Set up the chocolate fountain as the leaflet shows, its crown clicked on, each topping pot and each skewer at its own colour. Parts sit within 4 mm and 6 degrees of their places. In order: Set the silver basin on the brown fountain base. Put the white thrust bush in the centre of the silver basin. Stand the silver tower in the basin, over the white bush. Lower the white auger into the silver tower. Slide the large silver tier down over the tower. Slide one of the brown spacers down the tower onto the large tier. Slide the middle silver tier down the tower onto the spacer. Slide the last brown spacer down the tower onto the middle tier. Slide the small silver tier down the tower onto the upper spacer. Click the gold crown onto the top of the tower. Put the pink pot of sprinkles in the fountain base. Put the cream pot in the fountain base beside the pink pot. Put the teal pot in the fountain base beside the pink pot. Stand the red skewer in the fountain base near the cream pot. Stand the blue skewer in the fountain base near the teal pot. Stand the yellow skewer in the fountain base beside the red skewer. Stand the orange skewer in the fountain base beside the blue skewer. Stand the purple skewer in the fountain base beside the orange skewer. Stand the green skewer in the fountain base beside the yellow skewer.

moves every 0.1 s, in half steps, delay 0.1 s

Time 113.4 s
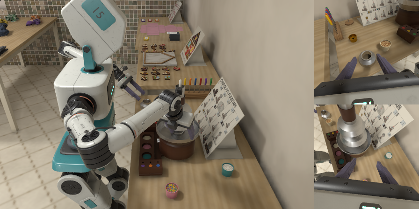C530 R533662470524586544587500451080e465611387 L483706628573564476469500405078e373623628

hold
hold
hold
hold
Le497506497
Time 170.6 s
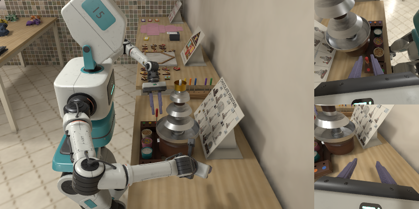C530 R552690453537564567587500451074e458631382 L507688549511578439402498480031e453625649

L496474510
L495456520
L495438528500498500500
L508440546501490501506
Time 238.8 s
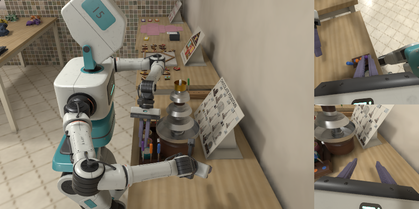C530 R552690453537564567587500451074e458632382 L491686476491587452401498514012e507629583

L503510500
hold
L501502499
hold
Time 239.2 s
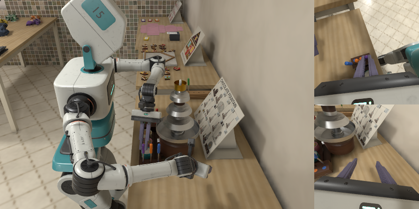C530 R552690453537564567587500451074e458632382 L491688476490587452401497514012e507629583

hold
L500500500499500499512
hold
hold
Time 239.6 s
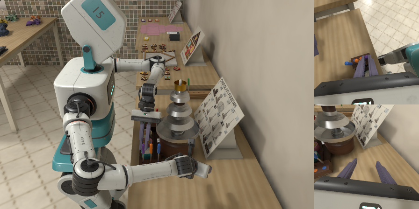C530 R552690453537564567587500451074e458632382 L491688476491587452401497514023e507629583

L500502500
L501498501
L500484506
L502466510501500501500
L502444518
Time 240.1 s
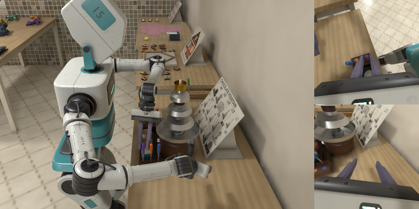C530 R552690453537564567587500451074e458632382 L491686477491587452401497514024e507628584

L505432530500496500513
L509442558499490499500
L511460585500482500500
L513472597500478500500
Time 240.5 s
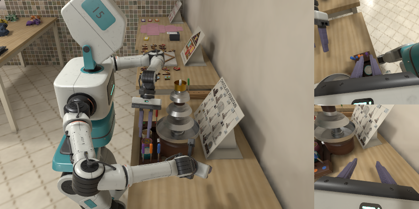C530 R552690452537564567587500451074e458632382 L493673487494587452400498509024e504621597

L514478601499478499500e456490605
L516480603499478499500e445492608
L516484606500478500500e436496599
L519486606501478501500e428500597
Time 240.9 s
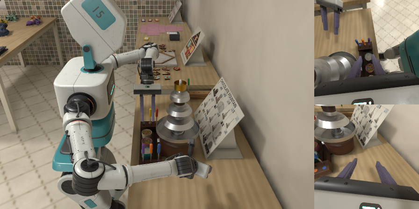C530 R552690453537564567587500451074e458631382 L496668510504587450400499491037e492620621

L521488605500478500500
L521490605500478500500
L521490605500478500500
L526492604501478499500
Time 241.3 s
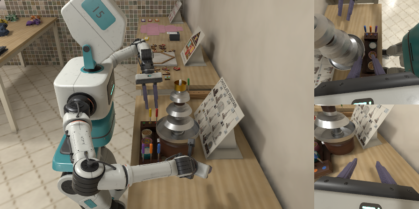C530 R552690453537564567587500451074e458631382 L501665533513586451404499474037e472622640

L527494605501478499500
L530496605500478500500
L533496605500478500500
L536498605501478499500
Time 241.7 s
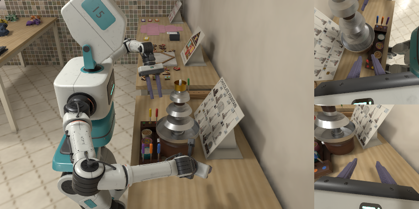C530 R552690453537564567587500451074e458631382 L508663557522586453409500458037e451625650

L537500604501476499500
L538502602501476499500
L540504601501478499500
L543504601501478499500
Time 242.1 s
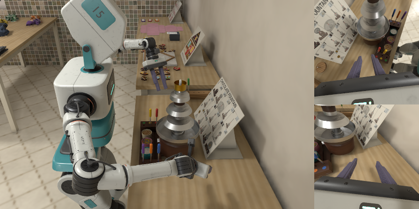C530 R552690453537564567587500451074e458631382 L516663580531585457418501442037e437626652

L545504601501476499500
L545506601501476499500
L547508599500476497500
L548508598501476496500
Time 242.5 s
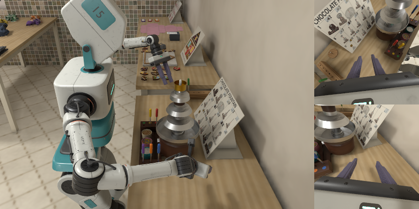C530 R552690453537564567587500451074e458631382 L526665602538585463430501429037e432627653

L548508598503476497500
L551510598501476499500
L552510599501476499500
L552510596503476497500
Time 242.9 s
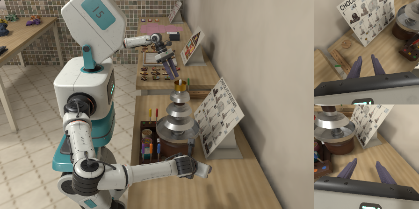C530 R552690453537564567587500451074e458631382 L538667624545584471444502417037e435627653

L554512595503476497500
L554514595503476497500
Re501500499 L554518592503476497500e538496495
L550524578503480497500
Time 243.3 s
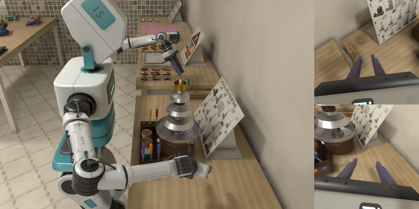C530 R552690453537564567587500451074e458631382 L550670645551584480459503409037e443627652

L544530558503484497500
L531538529501490499500
L520534505
L508520497
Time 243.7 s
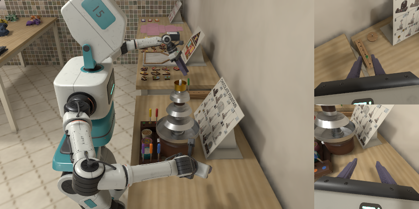C530 R552690453537564567587500451074e458631382 L558677656553584486468504405037e449629650

L503506500
hold
hold
hold
L504508498
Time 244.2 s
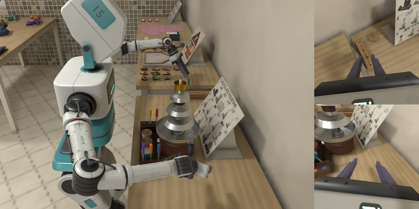C530 R552690453537564567587500451074e458631382 L559679656553583486469504405037e449629650

L507518498501500499500
L511530497
L513536495501500499500
L513534495
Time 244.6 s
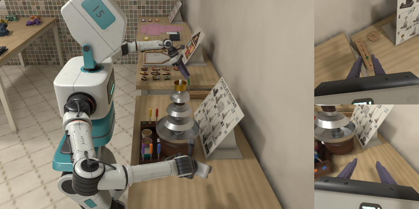C530 R552690453537564567587500451074e458631382 L560684655554583487469505405037e450630650

L510528498
L508524500
L507520498
L504510498
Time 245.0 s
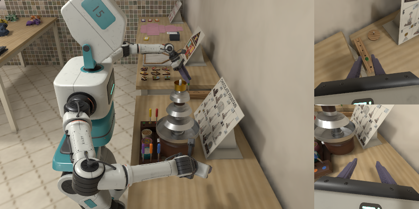C530 R552690453537564567587500451074e458631382 L563690655554583487469506405037e452632649

hold
L500500500
L500500500500498500463
hold
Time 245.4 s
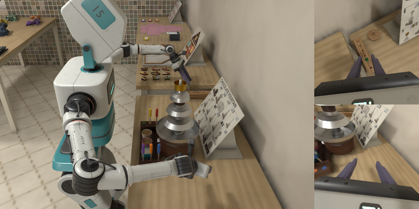C530 R552690453537564567587500451074e458631382 L563691654554583487469506405037e453632649

hold
hold
L500500500
hold
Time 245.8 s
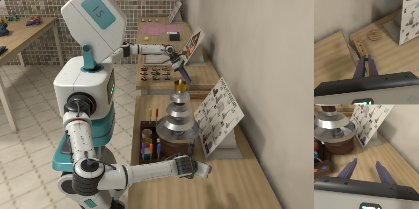C530 R552690453537564567587500451074e458631382 L563691654554583488469506405011e452632649

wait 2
L499484499
L499466499
L496452499
L491444492500502500500
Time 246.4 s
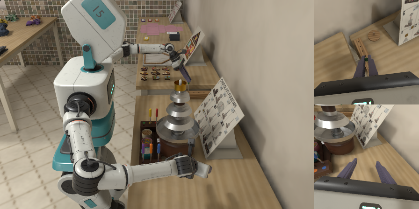C530 R552690453537564567587500451074e458631382 L563686654554583488470506405011e452630650

L474446470499514501500
L455454446499526501500
L440460430499532501500
L433466420500534503500
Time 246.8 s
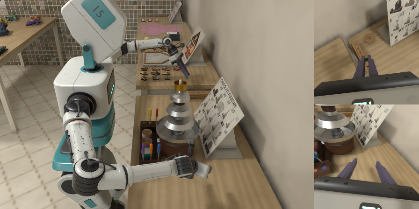C530 R552690453537564567587500451074e458631382 L555675646552583481458506410011e445628651

L432470414499536504500
L432476411499536504500
L434480410497536503500
L435482408497536503500
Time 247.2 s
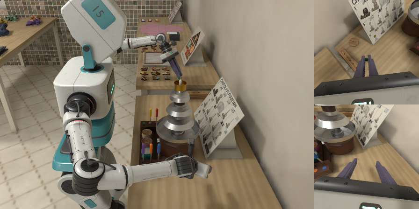C530 R552690453537564567587500451074e458631382 L540668627544584469435505424011e436627653

L436488407499536504500
L439494404499536504500
L441500406499536504500
L442502404500534503500
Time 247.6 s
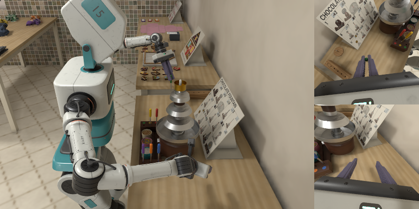C530 R552690453537564567587500451074e458631382 L526666607532585458417504444011e433626653

L443506403500534503500
L443508403500534503500
L444508405500534503500
L441508408499534501500
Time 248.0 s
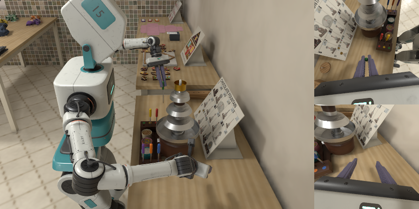C530 R552690453537564567587500451074e458631382 L513667585519586453406503467011e437627653

L438508408499534501500
Re501500499 L437508410500534503500e538496495
Re501500499 L437514413500532503500e546494492
L440518415500532503500e555500489
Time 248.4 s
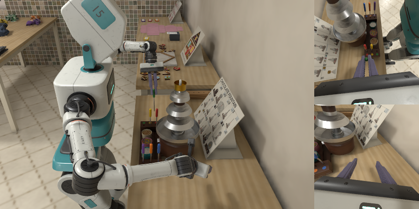C530 R552690453537564567587500451074e458631382 L499669565505587450400502493011e445626651

L448526427500528503500e553502487
L460530443499524501500
L478520465500514500500
L490510485500506500500
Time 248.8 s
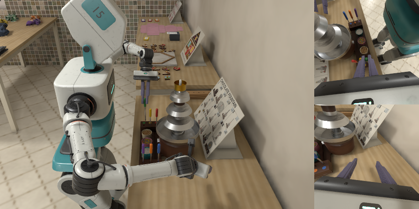C530 R552690453537564567587500451074e458632382 L488675551494587451401500513011e456627648

hold
hold
L501500501
hold
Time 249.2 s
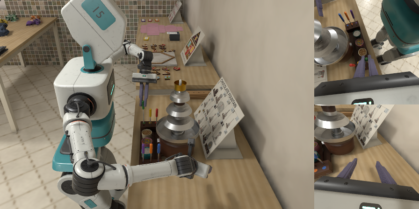C530 R552690453537564567587500451074e458632382 L487676550493587451401500514011e456627648

hold
hold
L500508500
L500518500499500501500
L500520500
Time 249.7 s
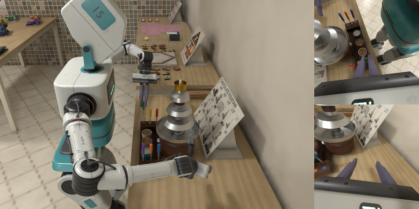C530 R552690453537564567587500451074e458632382 L487678550493587450401500514011e456628648

L500520500
L501526499
L503530497503500503500
L504530496
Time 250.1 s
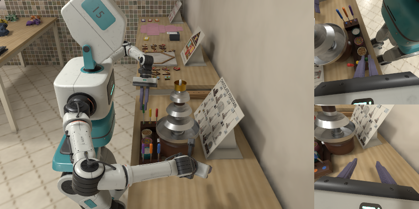C530 R552690453537564567587500451074e458632382 L488684549492587451401499514011e457630648

L504528496501500501500
L503520497
L501510499
L501504499
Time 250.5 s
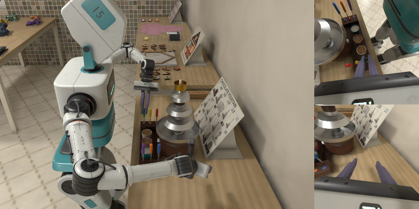C530 R552690453537564567587500451074e458632382 L488688549491587452401497514011e458631647

hold
hold
L501500499499500499512
hold
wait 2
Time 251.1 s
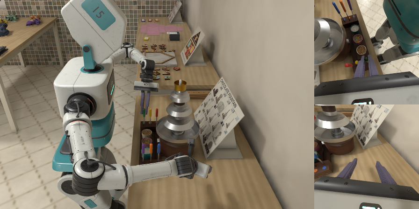C530 R552690453537564567587500451074e458632382 L488688549491587452401498514023e458631647

L499494501500500500500
L500484506
L500466511
L503446517
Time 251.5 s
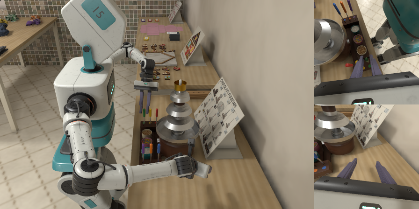C530 R552690453537564567587500451074e458632382 L488686550491587452401498514023e457630648

L505434521
L503426523
L503420523501500501540
L503420523501500501540
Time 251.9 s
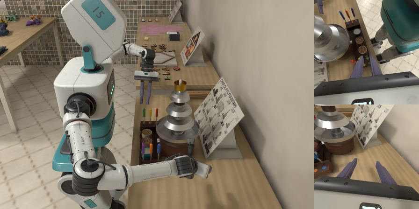C530 R552690453537564567587500451074e458632382 L489670555492587452401498514023e455626649

L503430520500500500540
L503448514499500501540e499480499
L502468510499502501540e501488499
L500488503500502500540e506498497
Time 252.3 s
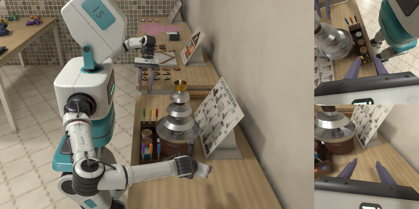C530 R552690453537564567587500451074e458632382 L490656559491587452401498514063e454622648

L500500500501500501536e504498498
hold
hold
hold
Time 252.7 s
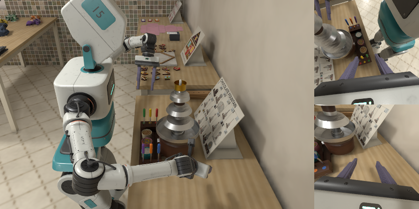C530 R552690453537564567587500451074e458631382 L490655559491587452401497514063e455622648

hold
hold
hold
hold
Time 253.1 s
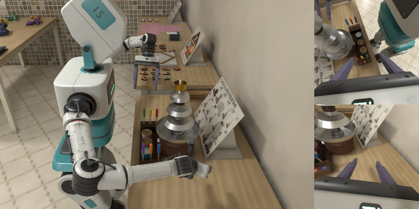C530 R552690453537564567587500451074e458631382 L490655559491587452401497514099e455622648

hold
hold
hold
hold
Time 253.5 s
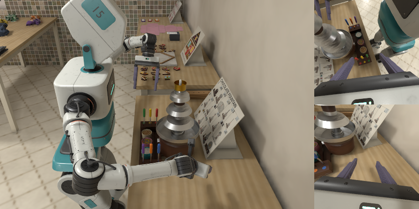C530 R552690453537564567587500451074e458631382 L490656559491587452401497514099e455622648

hold
hold
hold
hold
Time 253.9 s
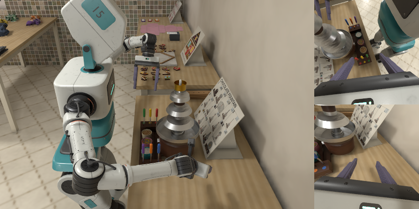C530 R552690453537564567587500451074e458631382 L490656559491587452401497514099e455622648

done
